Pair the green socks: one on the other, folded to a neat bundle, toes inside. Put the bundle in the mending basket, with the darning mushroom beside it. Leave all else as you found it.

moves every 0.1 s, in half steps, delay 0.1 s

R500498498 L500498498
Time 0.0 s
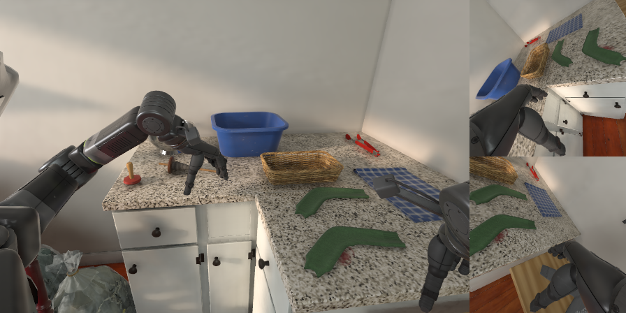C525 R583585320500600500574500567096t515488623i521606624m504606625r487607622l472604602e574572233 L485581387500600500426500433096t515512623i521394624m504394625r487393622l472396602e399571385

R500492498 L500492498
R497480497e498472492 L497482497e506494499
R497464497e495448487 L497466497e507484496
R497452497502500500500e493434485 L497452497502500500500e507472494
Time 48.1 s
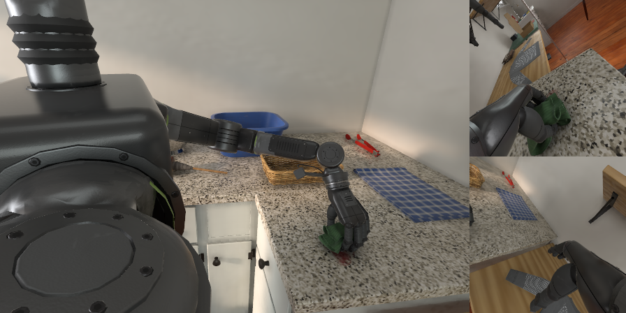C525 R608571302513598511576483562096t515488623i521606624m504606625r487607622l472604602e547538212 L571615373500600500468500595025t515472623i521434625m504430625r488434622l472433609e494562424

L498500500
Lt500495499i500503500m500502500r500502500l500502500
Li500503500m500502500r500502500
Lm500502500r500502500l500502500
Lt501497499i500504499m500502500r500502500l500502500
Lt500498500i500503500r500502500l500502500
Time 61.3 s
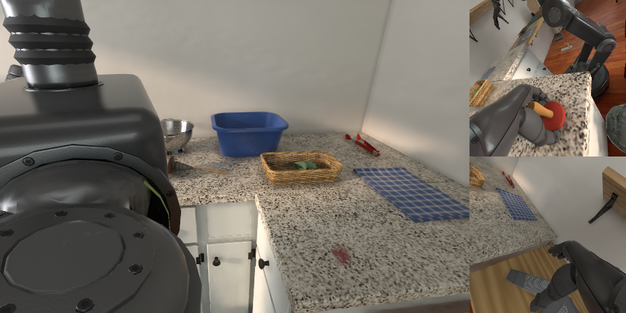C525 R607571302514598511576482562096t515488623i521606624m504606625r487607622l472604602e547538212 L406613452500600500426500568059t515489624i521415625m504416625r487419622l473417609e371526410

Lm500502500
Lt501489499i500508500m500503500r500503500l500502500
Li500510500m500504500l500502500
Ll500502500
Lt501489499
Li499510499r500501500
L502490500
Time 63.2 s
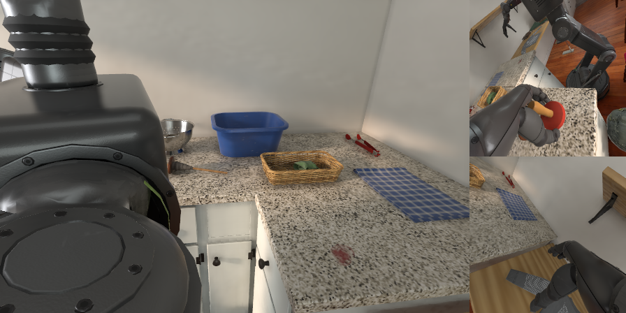C525 R607571302514598511576482562096t515488623i521606624m504606625r487607622l472604602e547538212 L406588452500600500426500568056t515488624i521416625m504418625r487423622l473420609e370515403

L523498501500496500500
L548498504500490500500
L577496508500484500500
L596496510500480500500
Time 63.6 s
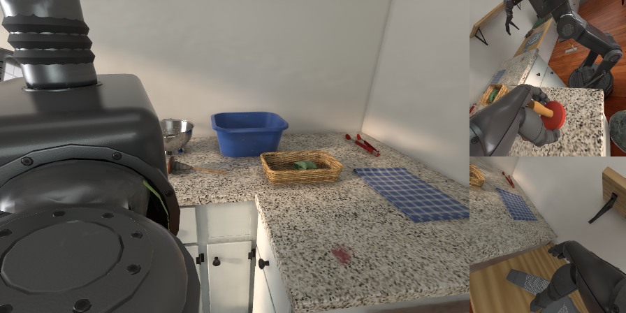C525 R607571302514598511576482562096t515488623i521606624m504606625r487607622l472604602e547538212 L415588453500600500422500563056t515488624i521416625m504418625r487423622l473420609e371515405

L606496509500476500500
L608496509500476500500e519494531
L608498509502476500500e522494534
L606498509502476500500e525496538
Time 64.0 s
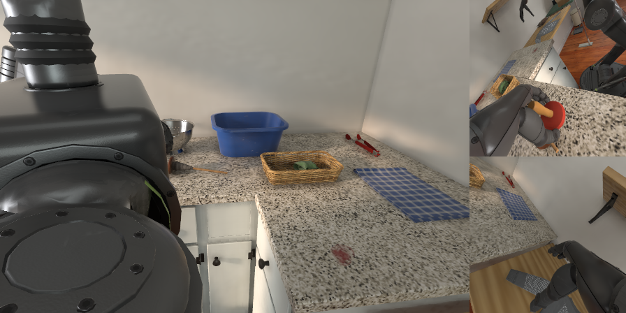C525 R607571302514598511576483562096t515488623i521606624m504606625r487607622l472604602e547538212 L436588455499600500413500549056t515488624i521416625m504418625r487423622l473420609e375514412

L606496509502474498500e529498541
L608496509500474498500
L608496509500476498500
L607496511500476500500
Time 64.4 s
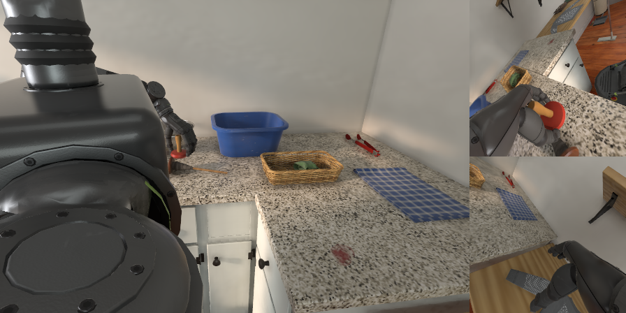C525 R608571302514598511576483562096t515488623i521606624m504606625r487607622l472604602e547538212 L457588457500600499406500533056t515488624i521416625m504418625r487423622l473420609e381514421

L607498511502476500500
L608498509502476500500
L606496509502476500500
L606496509502474500500
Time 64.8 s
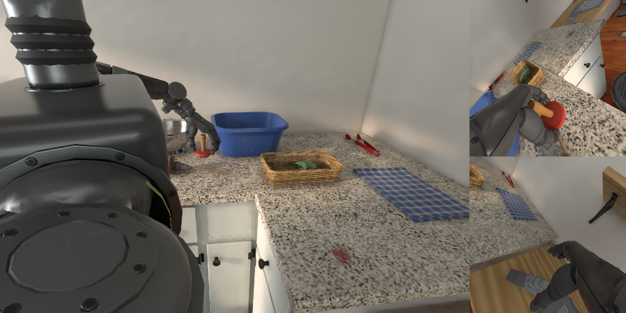C525 R608571302514598511576483562096t515488623i521606624m504606625r487607622l472604602e547538212 L479588459499600500401499517056t515488624i521416625m504418625r487423622l473420609e392515432

L606496509502474498500
L606496509500476498500
L606496509500476500500
L605498510502476500500
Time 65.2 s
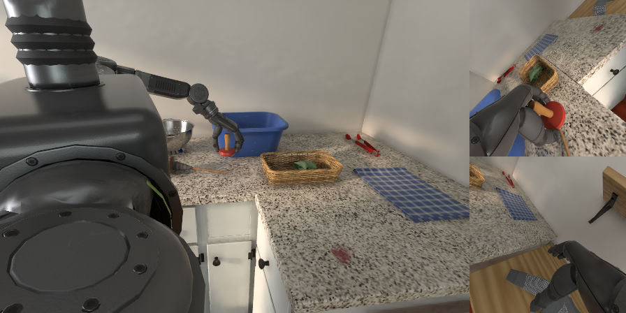C525 R608571302514598511576483562096t515488623i521606624m504606625r487607622l472604602e547538212 L501587461500600499400500500056t515488624i521416625m504418625r487423622l473420609e405522441

L605498510502476500500t500488499
L605496510502476500500
L606496509502474500500
L605496510502474500500
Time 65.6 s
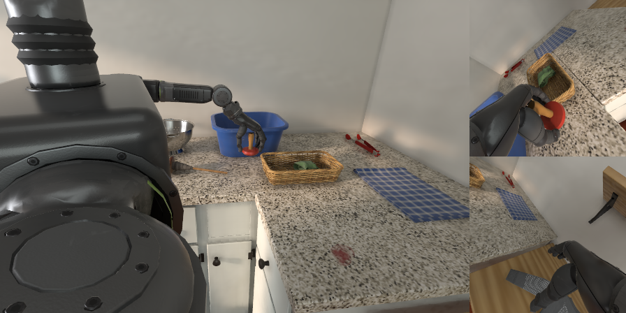C525 R608571302514598511576483562096t515488623i521606624m504606625r487607622l472604602e547538212 L522587463500600500402500483056t514488624i521416625m504418625r487423622l473420609e422535448

L605498510502472500500e601552513
L603502510502470500500e604542506
L592512508502468500500
L577522506502468500500
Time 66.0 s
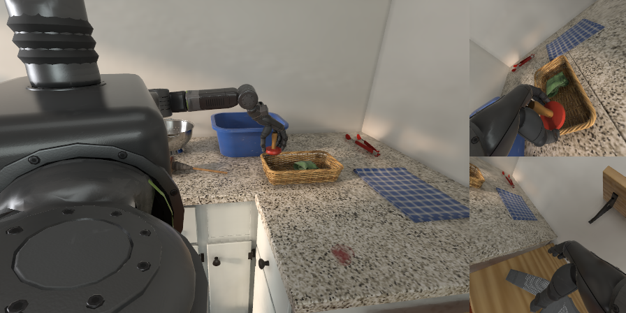C525 R608571302514598511576483562096t515488623i521606624m504606625r487607622l472604602e547538212 L543588465500600499407500463056t514488624i521416625m504418625r487423622l473420609e442545450

L554538504502474500500
L533552503502480500500
L513562503
L504564501
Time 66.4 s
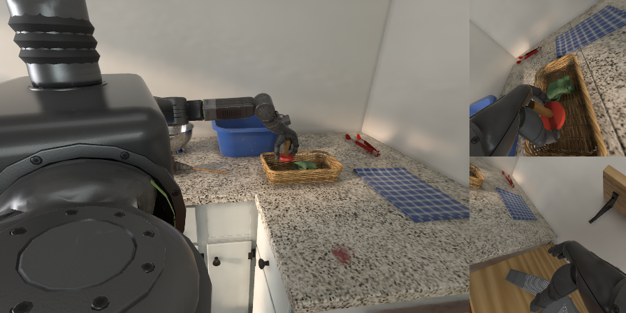C525 R608571302513598511576483562096t515488623i521606624m504606625r487607622l472604602e547538212 L552598466500600500414500450056t514488624i521416625m504418625r487423622l473420609e452551448

L500560500
L498552498
L498538498500500500500
L498524500t501491500i500506500
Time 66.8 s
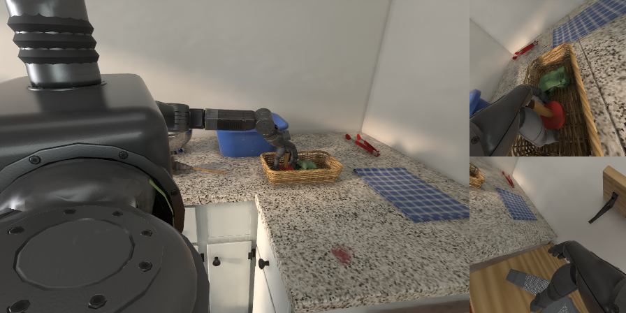C525 R608571302513598511576483562096t515488623i521606624m504606625r487607622l472604602e547538212 L552609466500600500413500450056t514488624i521416625m504418625r487423622l473420609e452555446

L498512500t500497500i500502500m500501500
L498502498t500501500i500499500m500499500r500499500l500499500
Lt500501500i500499500m500498500r500498500l500498500
Lt500502500i500498500m500498500r500497500l500497500
Lt500502500i500498500m500497500r500497500l500497500
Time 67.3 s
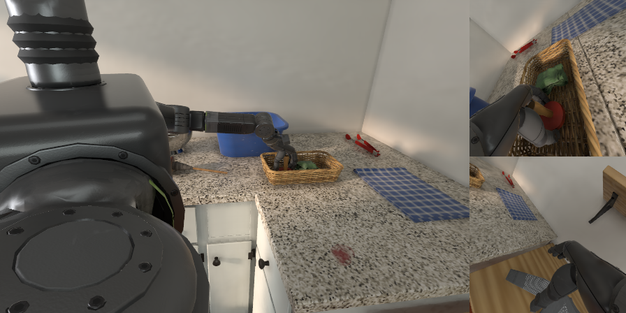C525 R608571302513598511576483562096t515488623i521606624m504606625r487607622l472604602e547538212 L552611466500600500414500450060t514490624i521414625m504416625r487421622l473418609e452556446

Lt500506500i500494500m500494500r500493500l500493500
Lt500510500i500491500m500490500r500485500l500488498
Lt501509500i500493500r500487500
Li500498500l500494498
hold
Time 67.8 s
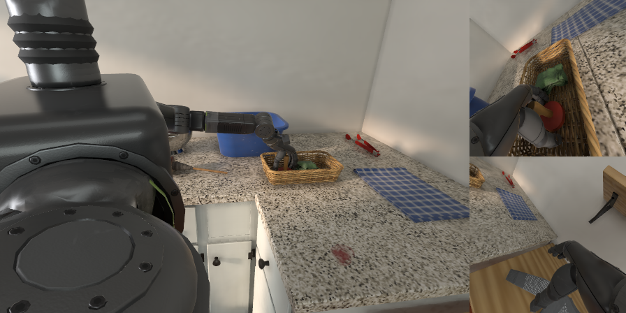C525 R608571302513598511576483562096t515488623i521606624m504606625r487607622l472604602e547538212 L552611466500600500414500450078t515500625i521405625m504407625r487407622l472406607e452556446

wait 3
L498496498
L495496497
hold
L496498499
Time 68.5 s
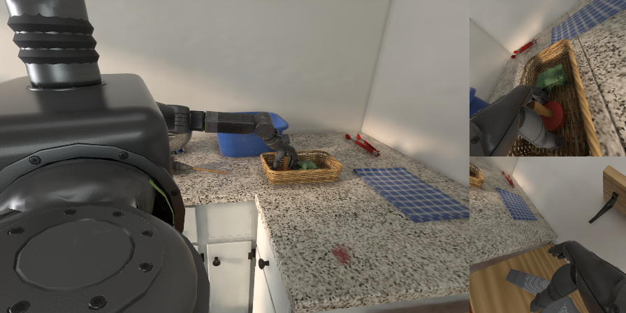C525 R608571302513598511576483562096t515488623i521606624m504606625r487607622l472604602e547538212 L552611466500600500414500450080t515501624i521406625m504406625r487406622l472405607e452555446

Lt500499500
hold
L498496498
L498482498
L498462498
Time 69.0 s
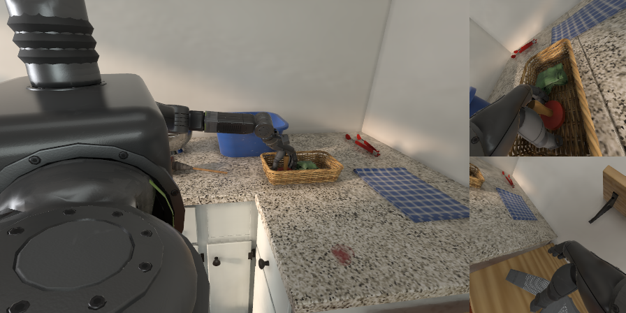C525 R608571302513598511576483562096t515488623i521606624m504606625r487607622l472604602e547538212 L552611466500600500414500450079t515500624i521406625m504406625r487406622l472405607e452555446

L500438500
L500420498e502468510
L497410497
L494410493
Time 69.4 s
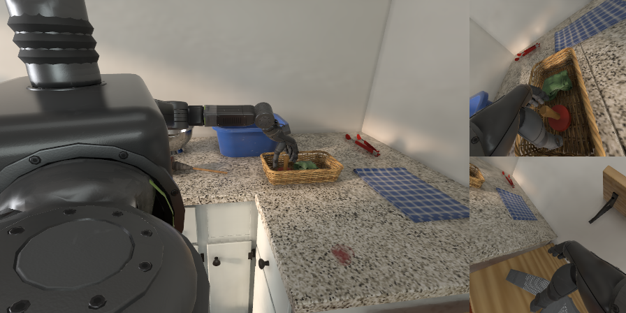C525 R608571302513598511576483562096t515488623i521606624m504606625r487607622l472604602e547538212 L552598466500600500414500450079t515500624i521406625m504406625r487406622l472405607e451550448

L488416482
L480424465
L466434446
L458444429
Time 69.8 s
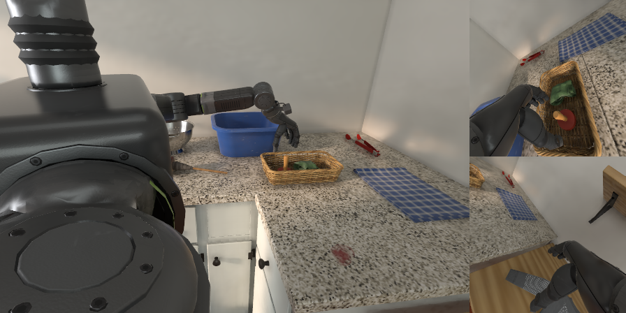C525 R608571302513598511576483562096t515488623i521606624m504606625r487607622l472604602e547538212 L549582461501600500414501450079t515500624i521406625m504406625r487406622l472405607e448545449

L450452421
L449460417
L458468429
L468476446
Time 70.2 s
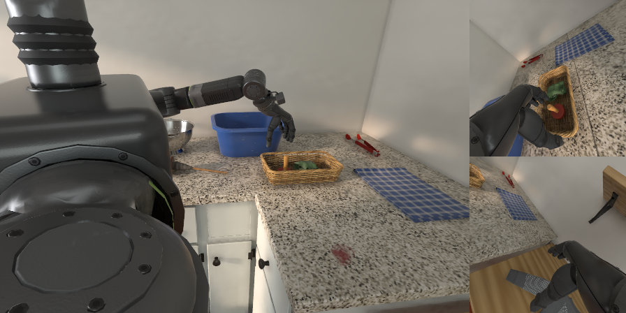C525 R608571302513598511576483562096t515488623i521606624m504606625r487607622l472604602e547538212 L539573445501600501414501450079t515500624i521406625m504406625r487406622l472405607e442542450

L481486469
hold
hold
hold
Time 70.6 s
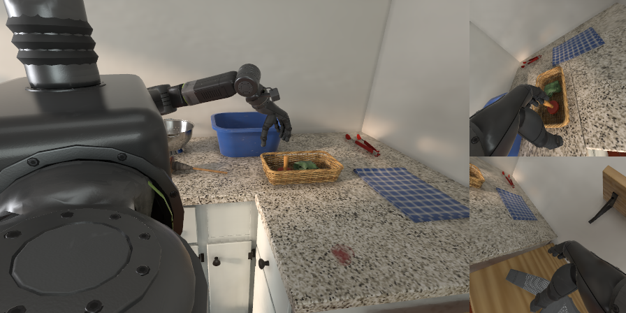C525 R608571302513598511576483562096t515488623i521606624m504606625r487607622l472604602e547538212 L536571440500600500414501450079t515500624i521406625m504406625r487406622l472405607e441541450

hold
hold
hold
hold
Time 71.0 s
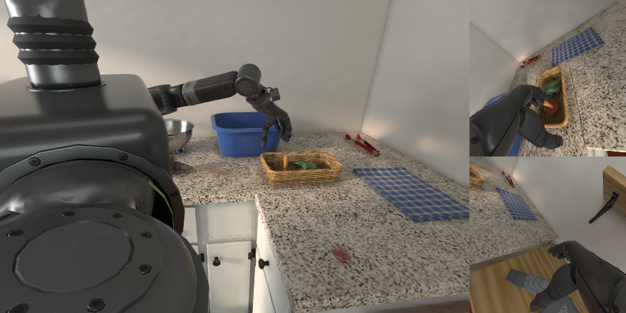C525 R608571302513598511576483562096t515488623i521606624m504606625r487607622l472604602e547538212 L536571440500600500414500450079t515500624i521406625m504406625r487406622l472405607e441541450

hold
hold
hold
hold
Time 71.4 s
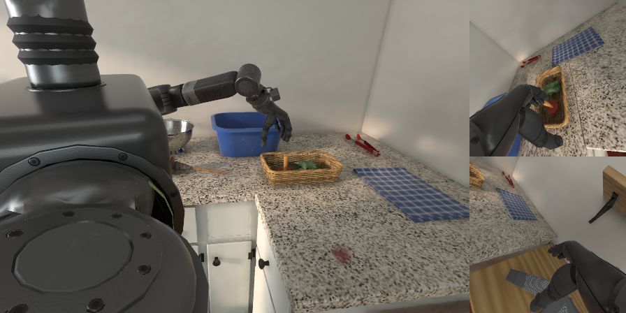C525 R608571302513598511576483562096t515488623i521606624m504606625r487607622l472604602e547538212 L536571440500600500414500450079t515500624i521406625m504406625r487406622l472405607e441541450

done
